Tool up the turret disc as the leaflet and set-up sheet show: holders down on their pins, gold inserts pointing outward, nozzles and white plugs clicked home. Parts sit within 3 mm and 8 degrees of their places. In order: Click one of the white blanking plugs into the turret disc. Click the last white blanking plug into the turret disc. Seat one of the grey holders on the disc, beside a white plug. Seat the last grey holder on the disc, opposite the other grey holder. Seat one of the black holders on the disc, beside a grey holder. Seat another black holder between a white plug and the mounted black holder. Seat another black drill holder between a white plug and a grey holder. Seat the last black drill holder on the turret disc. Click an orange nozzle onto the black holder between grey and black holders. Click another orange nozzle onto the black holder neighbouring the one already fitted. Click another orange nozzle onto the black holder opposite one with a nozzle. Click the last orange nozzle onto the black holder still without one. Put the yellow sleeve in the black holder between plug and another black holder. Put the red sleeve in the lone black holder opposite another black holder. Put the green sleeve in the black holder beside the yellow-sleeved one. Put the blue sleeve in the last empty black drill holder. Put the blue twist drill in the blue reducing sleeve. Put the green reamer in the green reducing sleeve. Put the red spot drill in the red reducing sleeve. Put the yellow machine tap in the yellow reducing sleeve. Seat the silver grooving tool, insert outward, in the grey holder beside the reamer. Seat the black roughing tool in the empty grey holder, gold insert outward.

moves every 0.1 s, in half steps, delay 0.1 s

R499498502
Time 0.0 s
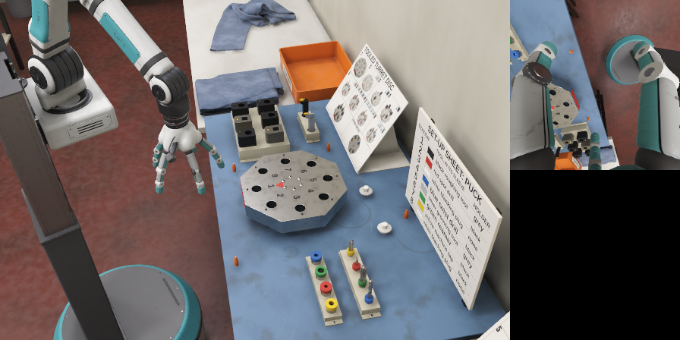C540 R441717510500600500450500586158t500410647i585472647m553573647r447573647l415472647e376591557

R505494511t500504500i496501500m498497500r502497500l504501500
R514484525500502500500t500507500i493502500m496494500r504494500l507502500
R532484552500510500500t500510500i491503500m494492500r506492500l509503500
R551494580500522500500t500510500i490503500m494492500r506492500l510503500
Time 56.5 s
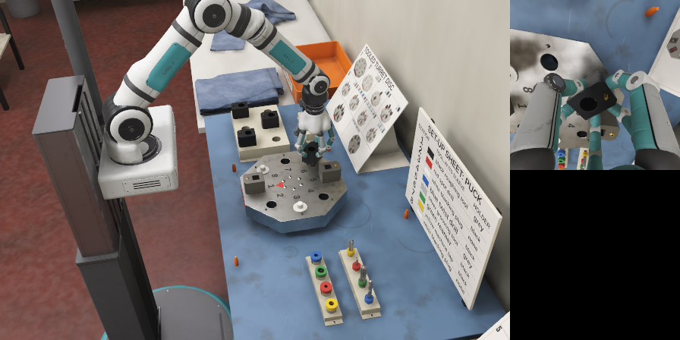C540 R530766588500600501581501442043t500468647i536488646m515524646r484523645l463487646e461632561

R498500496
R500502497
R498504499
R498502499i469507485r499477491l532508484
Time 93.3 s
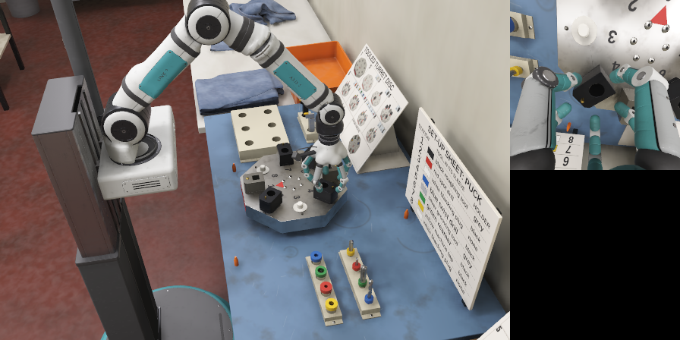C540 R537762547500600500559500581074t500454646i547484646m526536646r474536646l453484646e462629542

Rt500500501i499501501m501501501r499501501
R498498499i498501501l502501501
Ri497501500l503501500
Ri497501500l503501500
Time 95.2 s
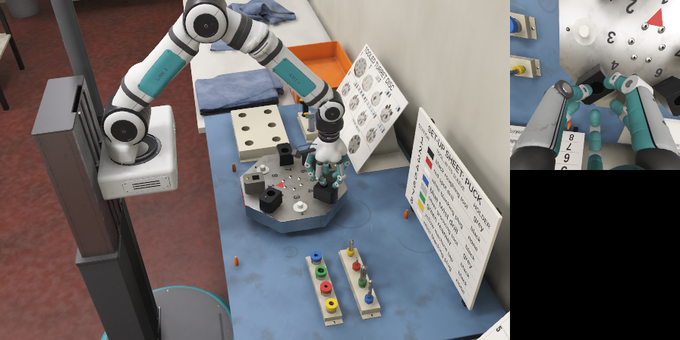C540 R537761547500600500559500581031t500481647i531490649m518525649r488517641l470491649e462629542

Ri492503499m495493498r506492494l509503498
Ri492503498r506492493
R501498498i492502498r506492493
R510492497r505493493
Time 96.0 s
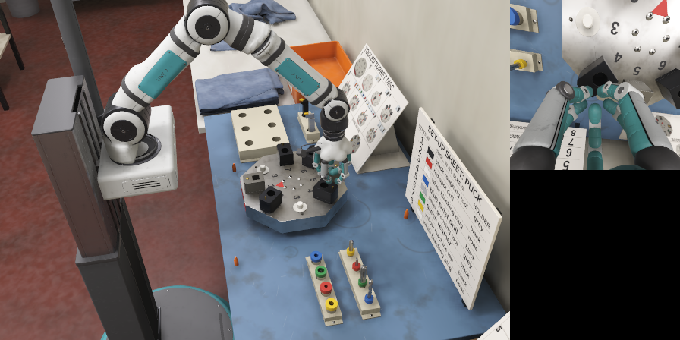C540 R544760546502600501559498580011t500482647i517494647m512517647r501499625l481494647e465632541

R582520484503508475500r504494491
R585526484504508473500r504494491
R587528483505508472500r504495491
R587532483505510472500r504495491
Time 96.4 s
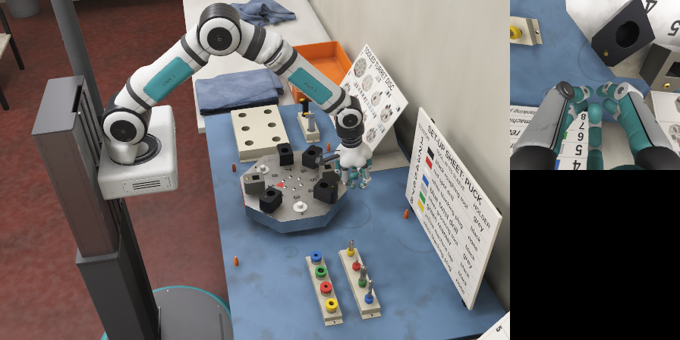C540 R562765543519598503562486577017t500482647i517494647m512517647r506492615l481494647e472640540

R585534484508510471500r503496491
R581538486508508471500r503496491
R576544485507508473500r503496490
R562548488505506479500r502497490
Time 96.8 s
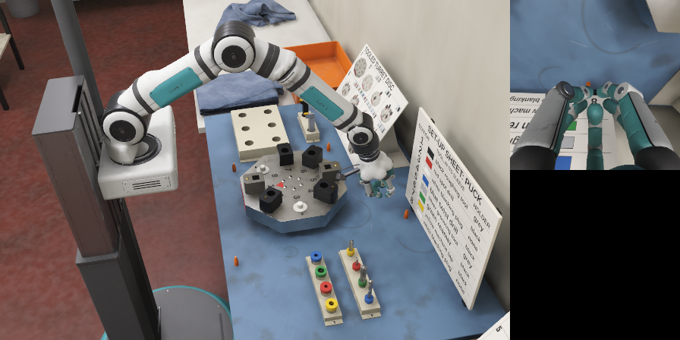C540 R581773541538592506563470571021t500482647i517494647m512517647r510487605l481494647e480652537

R546546490503504485500r502497490
R528538495501502491500
R512530496501502496500
hold
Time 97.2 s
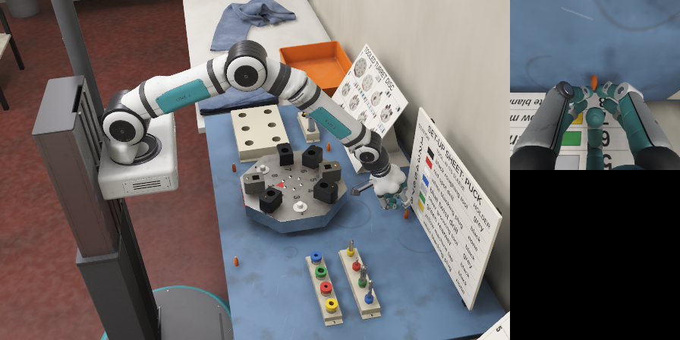C540 R591783539545589507562463569023t500482647i517494647m512517647r512484594l481494647e484662537

R498504499
hold
hold
R503506500
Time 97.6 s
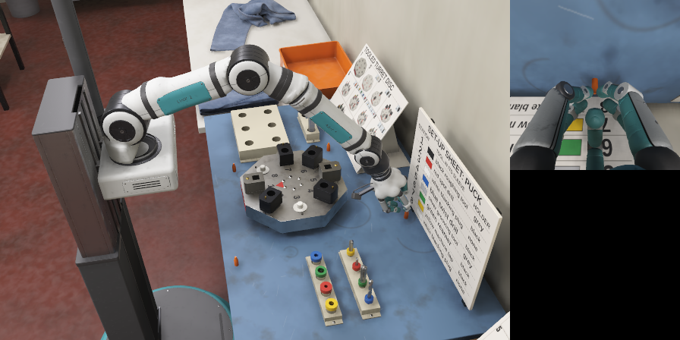C540 R591784539546589507562463569024t500482647i517494647m512517647r512483593l481494647e485662537

R509516501
R512526501
R513530502
R512526501
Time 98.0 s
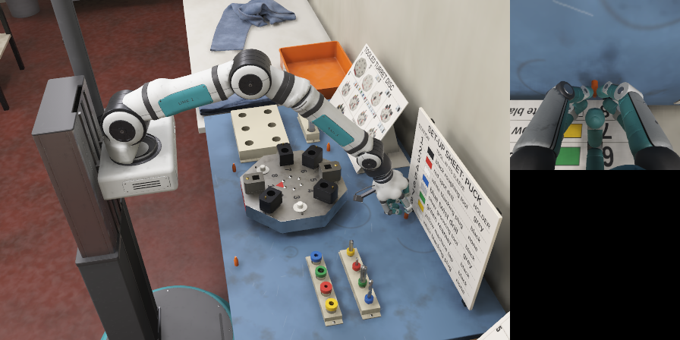C540 R594789539546589507562463569024t500482647i517494647m512517647r512483593l481494647e487669537

R509518501
R506512499
R503506500
hold
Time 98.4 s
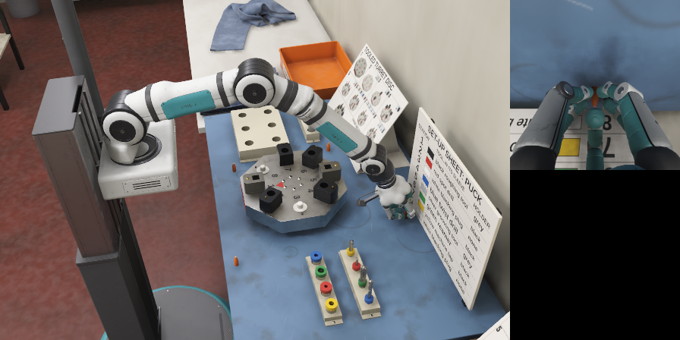C540 R596793540546589507562463569024t500482647i517494647m512517647r512483593l481494647e488673537

hold
hold
Rm497495500l506502499
Rm494492497l510503496
Rm494492496l510503495
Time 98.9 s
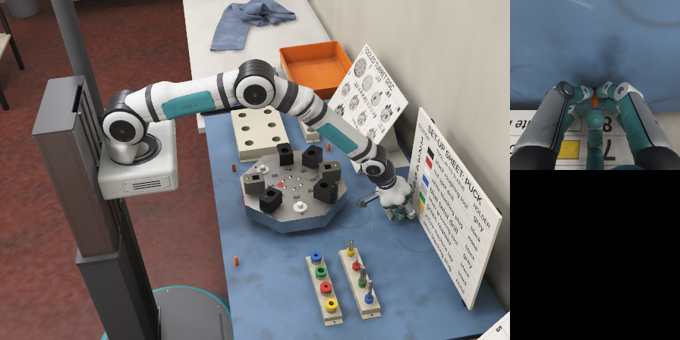C540 R596793540546589507562463569021t500482647i517494647m510514647r512483593l485495646e488673537

Rm493491495l510503495
Rm494492495l509503495
Rm493492494l509503495
Rm493492493l508504495
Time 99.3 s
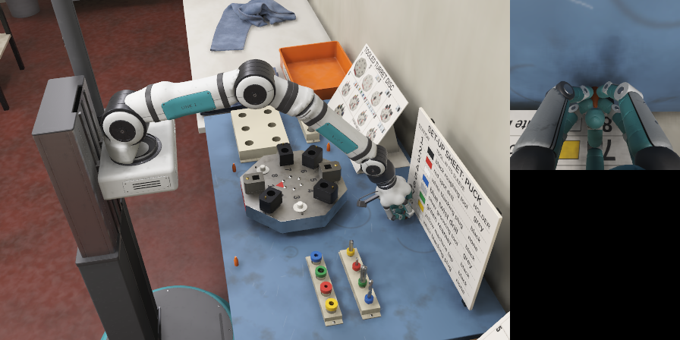C540 R596793540546589507562463569017t500482647i517494647m507508644r512483593l491496643e488673537

hold
Rm493494494l507505495
hold
hold
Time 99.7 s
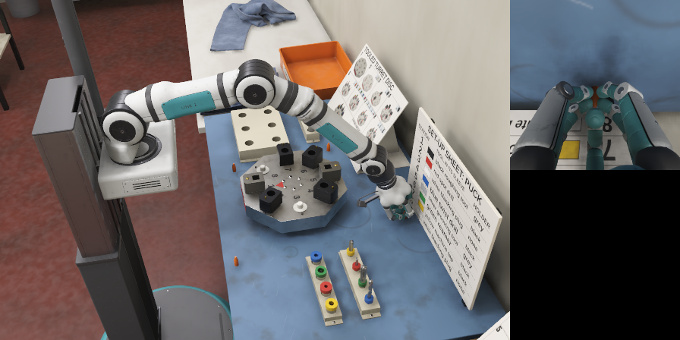C540 R596793540546589507562463569017t500482647i517494647m507508643r512483593l491495643e488673537

R484496501
R469494503
R455492505
R448496505
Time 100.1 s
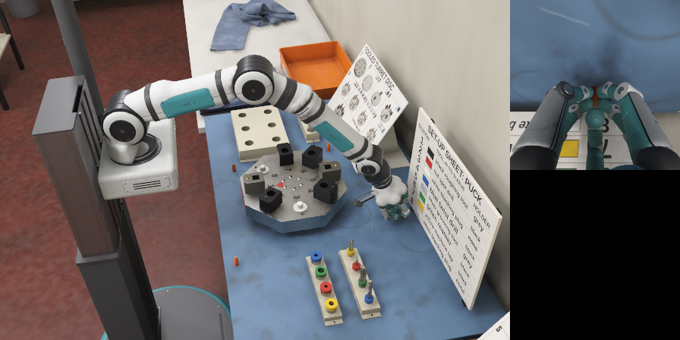C540 R590792540546589507562462569017t500482647i517494647m507508643r512483593l491495643e486667537

R455500505
R467502501
R483502500
R493500500
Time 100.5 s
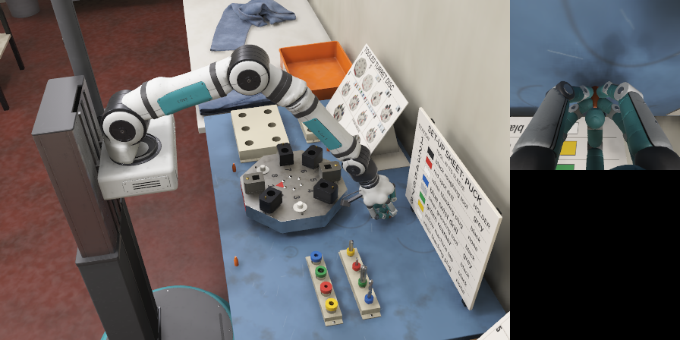C540 R583793541546588507562462569017t500482647i517494647m507508643r512483593l491495643e485663538

hold
hold
Rm503504500l495498500
hold
Rm503504500l495498500
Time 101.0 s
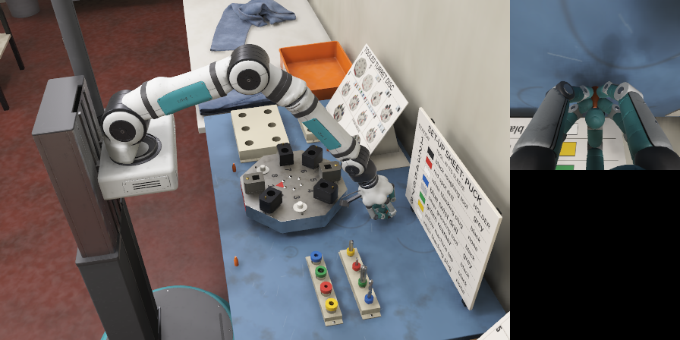C540 R583793541546589507562463569018t500482647i517494647m509510643r512483593l488494643e485663538

Rm503505500l495499500
Rm503505501l494499501
Rm504507503l492499503
Rm502505503l494499503
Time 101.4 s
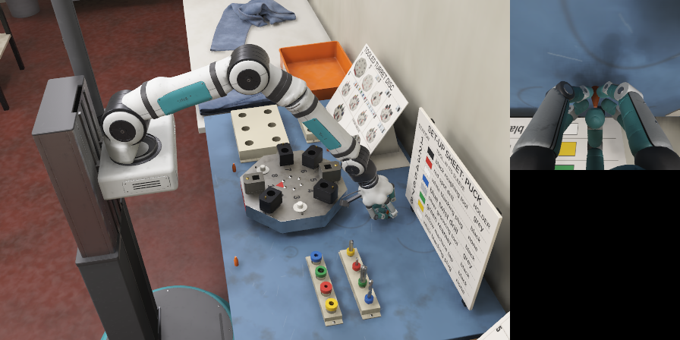C540 R583793541546589507562463569023t500482647i517494647m512515644r512483593l482493644e485663538

hold
Rm500501501l499500501
Rl500501501
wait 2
R498480499t500495500i505499500r479529549l499500500
R498462499t500493500i507498500m501502500r476532550l497499500
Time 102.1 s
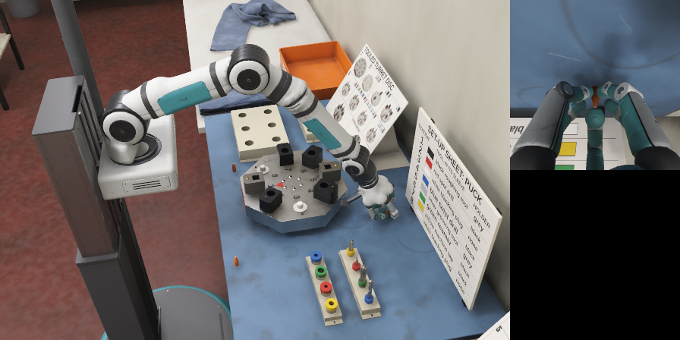C540 R583793541546589507562463569025t500482647i517494647m514518646r512483594l479493647e484662538

R498458499499496502500r476533543
R498468499495490507500r484522516
R501482498491484513500r492511506
R503490500487478518500t500499500
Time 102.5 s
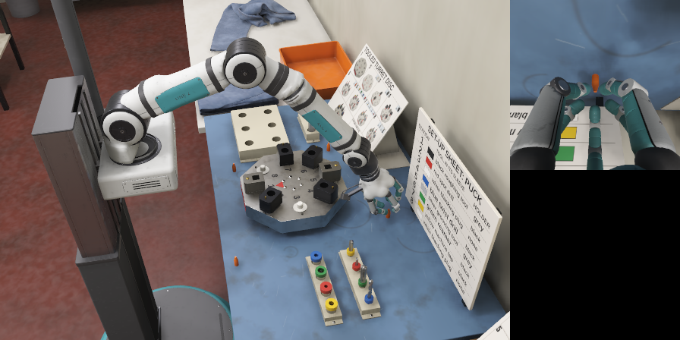C540 R583785541543590507560466573031t500475647i524492647m514520646r488517645l476492647e483658538

R503496500484470523500
R504498501483464527500
R506500499487462530500
R504500498488462531500
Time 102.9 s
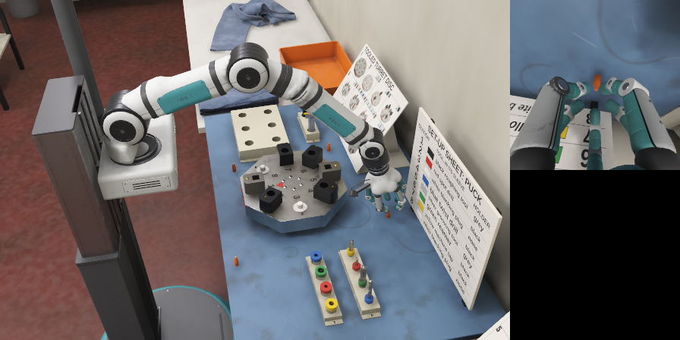C540 R584785541524597504545485588034t500474647i524492647m514520646r485520646l476492647e486666539

R503500500491464528500
R502500501493468524500
R502500501495474518500
R501500498496482512500
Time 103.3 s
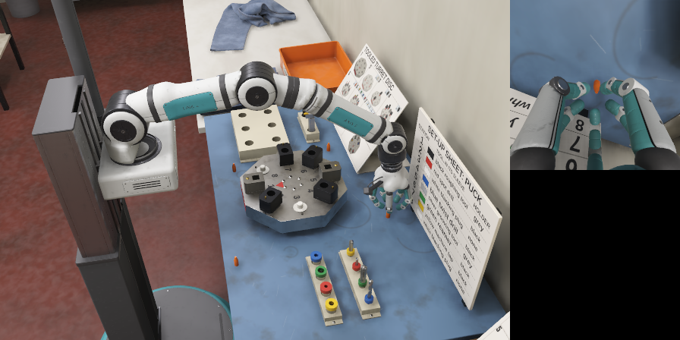C540 R584786541504600501523498597034t500474647i524492647m514520646r485520646l476492647e489681540

R498500499500492507500
hold
hold
R494514501t500502500i498501500m500499500r501499500l502501500
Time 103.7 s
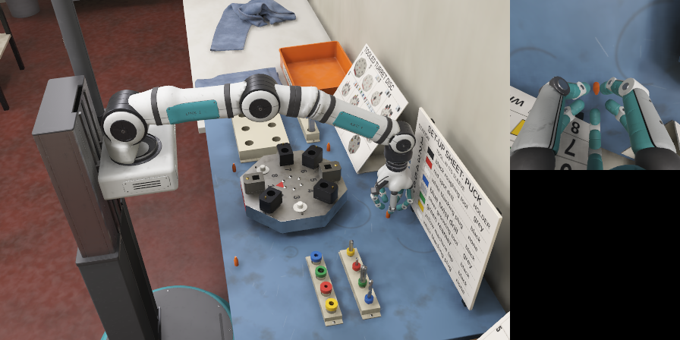C540 R585786541499600500517500599034t500474647i524492647m514520646r485520646l476492647e490685540

R493530503t500505500i495502500m498497500r503497500l505502500
R494538501
R496532499t500505500i495502500m497497500r503496500l505501500
R497522498t500505500i494502500m497496500r502496500l505501500
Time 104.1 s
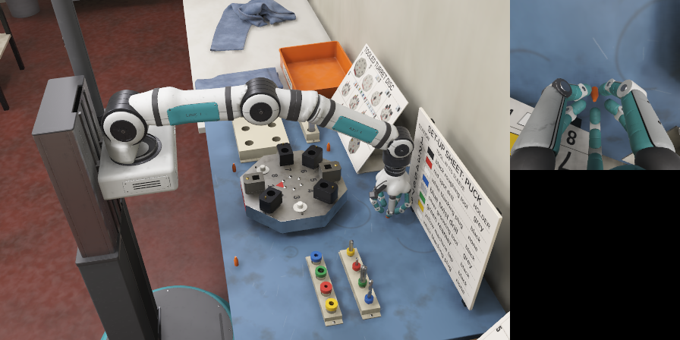C540 R584792542499600500517500599028t500479647i520494647m513518646r487518646l480494647e490690540

R497512498t500505500i494502500r502496500l505501500
R498504499t500505500i494502500m498496500r503496500l505502500
R497500500t500505500i494502499m497496500r503496500l506502499
Rt500505500i494502499m497496500r503496500l506502499
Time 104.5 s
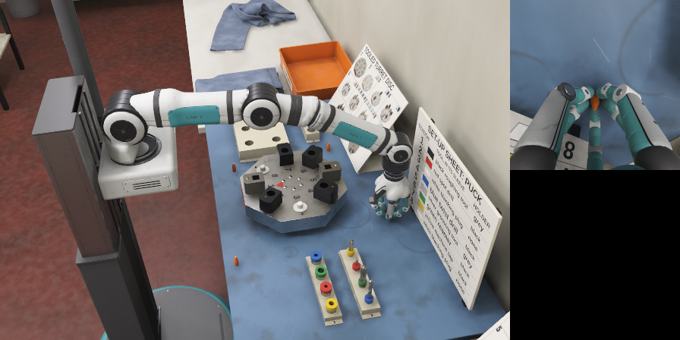C540 R584795541499600500517500599017t500485647i514496647m510514647r490514647l485495647e490691540

Rt500505500i494502500m497496500r503496500l506502500
Rt500505500i499500500m497496500r503496500l501500500
Rt500500499m497495500r500500499l500500499
Rt500506496i490502494m496494495r505493495l509503494
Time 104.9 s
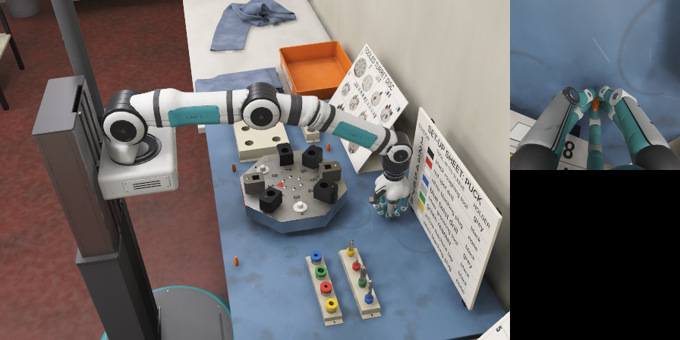C540 R584795542500600500517500599010t500488648i512497648m508511648r492511648l487496648e490691540

Rt500511493i482505489m492488490r509487490l517505490
Rt500516491i478507485m489484486r513483487l522507486
Ri479507486m489485488
hold
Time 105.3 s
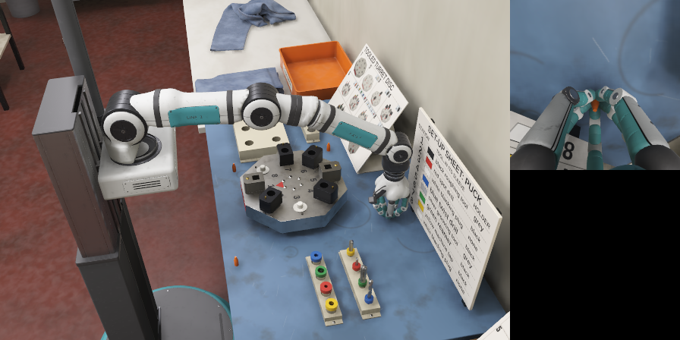C540 R584795542499600500517500599008t500489646i510497647m507510646r492510646l489497646e490691540

R496494499i479506486l520505487
R493476503
R491456513
R482436543
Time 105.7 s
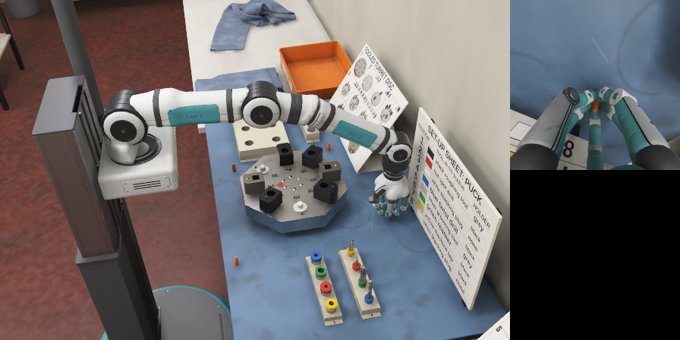C540 R583792542500600500517500598008t500490646i510497647m507510646r492510646l489497646e490686541

R472430571
R466434586
R460444592
R447448597
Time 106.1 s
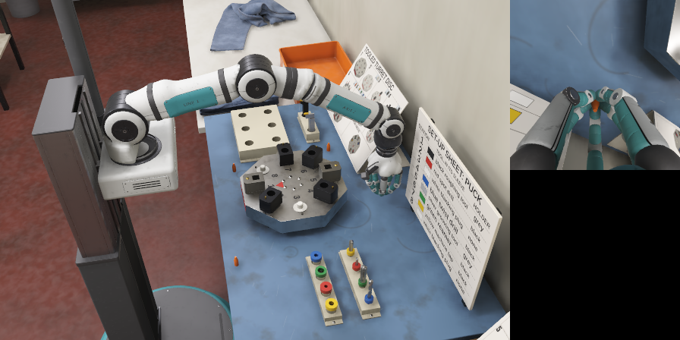C540 R577779558500600500517500599008t500490646i510497647m507510646r492510646l489497646e486668549

R432446601
R416446595
R404448584
R399452568
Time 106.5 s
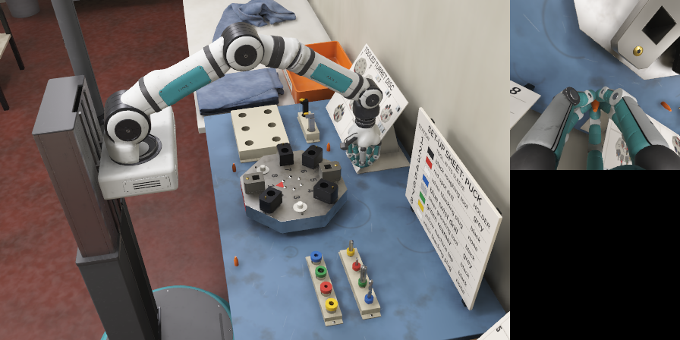C540 R562768579500600500517500598008t500490646i510497647m507510646r492510646l489497646e475649559

R400458552
R405468538
R413478530
R432490523
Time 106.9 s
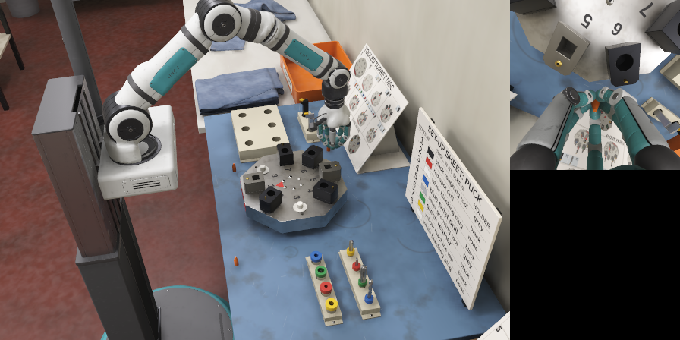C540 R541760590500600500517500599008t500490646i510497647m507510646r492510646l489497646e463634562

R454500517
R477504508
hold
hold
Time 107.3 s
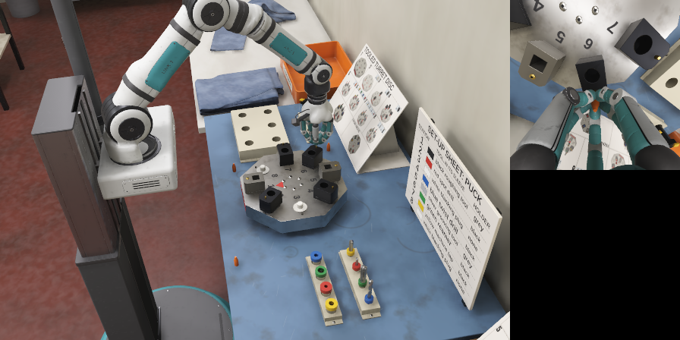C540 R532760593500600500517500598008t500490646i510497647m507510646r492510646l489497646e460632563

hold
R498500496
R498502496501498498500m488485488r511483487
R498506496
